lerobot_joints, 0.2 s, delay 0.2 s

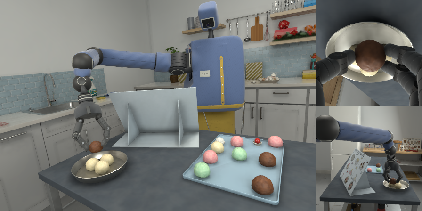R joints 119 67 -123 101 -60 12 -4, 794 -495 82, 27 24 -93, -65 76 1, 42, tips 0 -33 176, 15 32 178, -15 31 178. Torso joints 627. Camera 1425 -33 371, -94 -26 -20, -25 96 -9
{"j1.pos": 119.0, "j2.pos": 66.9, "j3.pos": -123.5, "j4.pos": 101.2, "j5.pos": -59.9, "j6.pos": 11.9, "j7.pos": -4.4, "grip.pos": 28, "thumb_x.pos": 0.0, "thumb_y.pos": -32.9, "thumb_z.pos": 175.9, "index_x.pos": 15.2, "index_y.pos": 32.1, "index_z.pos": 177.9, "middle_x.pos": -15.2, "middle_y.pos": 31.3, "middle_z.pos": 177.6, "t1.pos": 627.2}

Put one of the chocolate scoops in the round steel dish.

{"j1.pos": 116.9, "j2.pos": 67.1, "j3.pos": -123.5, "j4.pos": 101.1, "j5.pos": -58.3, "j6.pos": 10.7, "j7.pos": -4.7, "grip.pos": 18, "thumb_x.pos": 0.0, "thumb_y.pos": -25.8, "thumb_z.pos": 174.2, "index_x.pos": 15.2, "index_y.pos": 25.3, "index_z.pos": 176.2, "middle_x.pos": -15.2, "middle_y.pos": 26.9, "middle_z.pos": 176.6, "t1.pos": 627.1}
